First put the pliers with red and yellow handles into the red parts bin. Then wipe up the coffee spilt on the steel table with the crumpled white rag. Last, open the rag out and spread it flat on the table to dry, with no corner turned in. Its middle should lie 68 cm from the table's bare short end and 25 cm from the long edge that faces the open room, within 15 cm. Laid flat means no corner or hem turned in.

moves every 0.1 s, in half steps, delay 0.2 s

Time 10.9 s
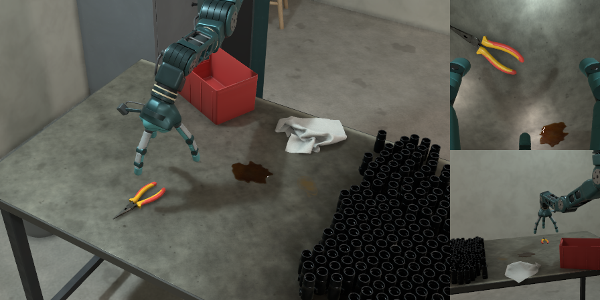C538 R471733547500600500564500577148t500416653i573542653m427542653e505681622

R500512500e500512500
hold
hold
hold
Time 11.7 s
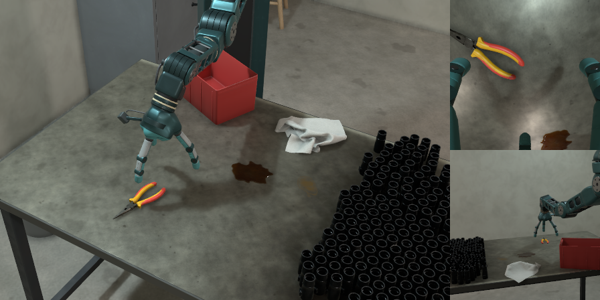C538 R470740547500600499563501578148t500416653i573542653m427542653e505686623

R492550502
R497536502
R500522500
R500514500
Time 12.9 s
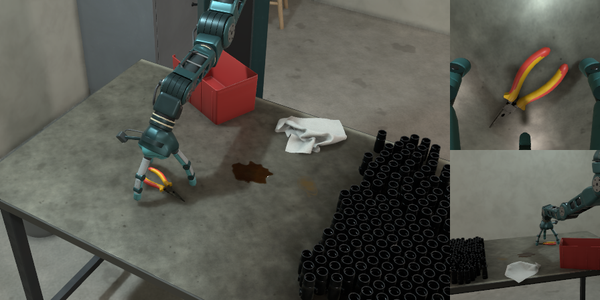C538 R468748547499600498560503580144t500419653i569540653m431540653e504688624

Rt500506500i491495500m509495500
Rt500505500i491495500m509495500
Rt500505500i491495500m509495500
Rt500507500i491495500m509495500
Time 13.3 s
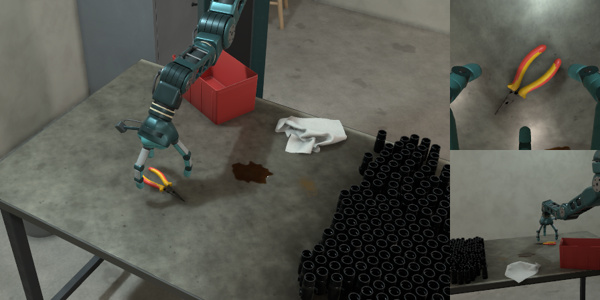C538 R468745547499600498561502580117t500431653i557533653m443533653e504688624

R500498500t500508500i490494500m510494500
Rt500508500i490494500m510494500e500512500
Rt500508500i490494498m510494498e500522500
Rt500508500i490494493m510494493e500528500
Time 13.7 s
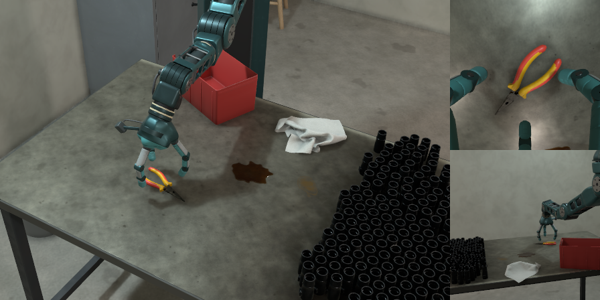C538 R468744547499600498561503580094t500440653i546526653m454526653e504688624

Rt500508500i493496493m507496493e499528498
Rt500509499i495497493m505497493e501530497
Rt500512493e500532496
Rt500507496i498499499m502499499e500530496
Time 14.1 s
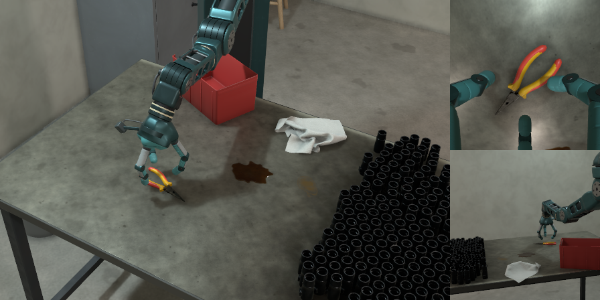C538 R468745547499600498561503580068t500451653i534519646m466520646e504695623

Rt500511500i488493495m512493495e500526496
Rt500502498i501500500m499500500e500522496
Rt500503497i499499499m501499499
R500500500t500508496i492496497m508496497e499512498
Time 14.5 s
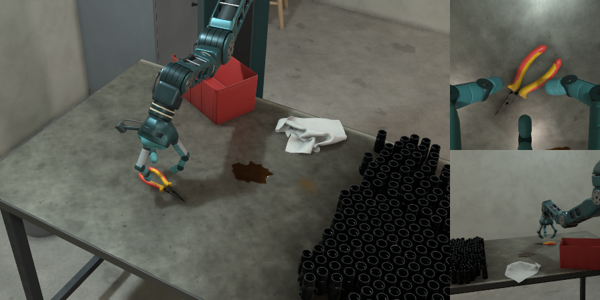C538 R468745547499600498560503580048t500463650i526515642m474515642e504701622

Rt500499496i504502501m496502501
R501504502
hold
hold
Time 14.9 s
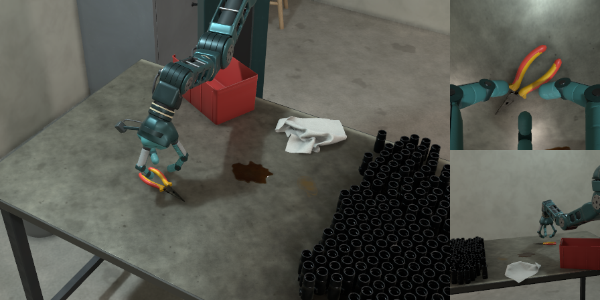C538 R468745547499600498560503580048t500466644i527516642m473516642e504702622

hold
R503504498500508500500
R510506497500520500500
R513508495498530501500
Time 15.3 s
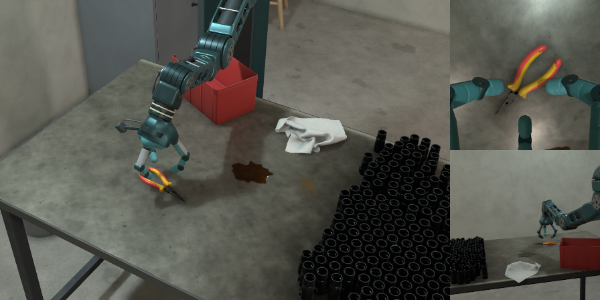C538 R468745547499600498561502579058t500463643i532519643m468519643e504702622

R515512494497534499500
R517512493499538498500
R515512494499538498500
R513520495500530500500
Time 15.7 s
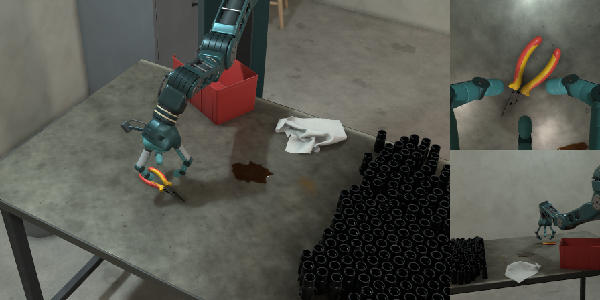C538 R471747546499600497577503564058t500463643i532519643m468519643e507700620

R509530499500522500500
R504532500
R502534499
R502530499500500500500
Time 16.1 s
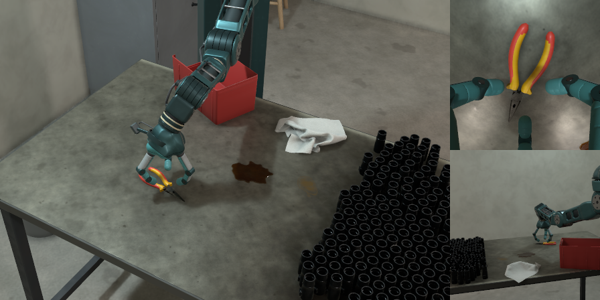C538 R473752545499600497588502547058t500463643i532519643m468519643e509697618

R500520500
R500510500
hold
R500506500
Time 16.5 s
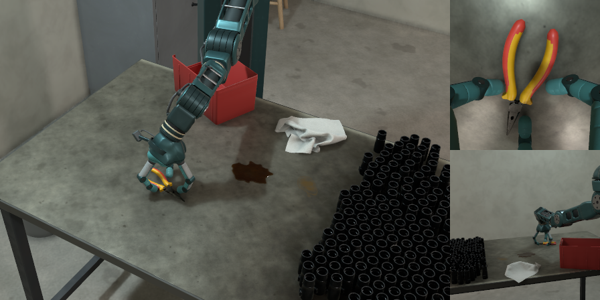C538 R474757545499600497588503547058t500463643i532519643m468519643e509697618

hold
Rt500502498i497498496m502499496
R500508500t500505494m503498496
R500508500t500505498i495497499m505497499
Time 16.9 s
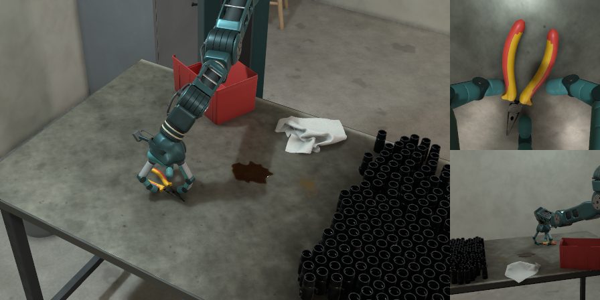C538 R474757545499600497588503547058t500463643i532519642m468519643e509697618

R500506500t500509497i490494497m510494497
Rt500508497i489494496m511494496
R500506500t500510495i488493494m513493494
Rt500510495i489494494m511494494
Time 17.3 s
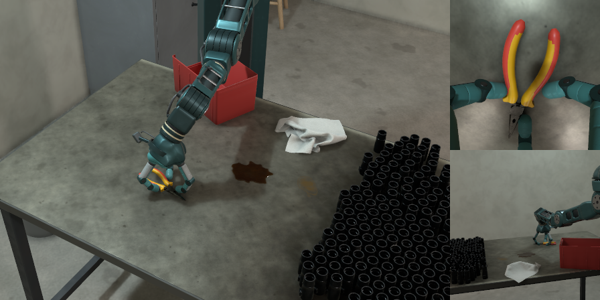C538 R474758545499600497588502547041t500469639i524514638m475514639e509697618

Rt500512494i486492489m511494490
Rt500516491i486492489m509495491
Ri488493491m506496494
Rm504498497
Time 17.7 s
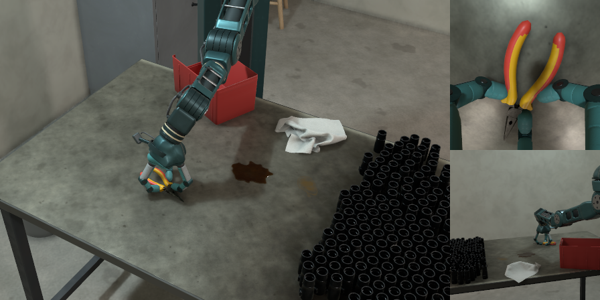C538 R473758545499600497588503547030t500469638i519511635m486508632e509697618

hold
R500496500e501496502
R500486500e501488502
R500474500e501476502
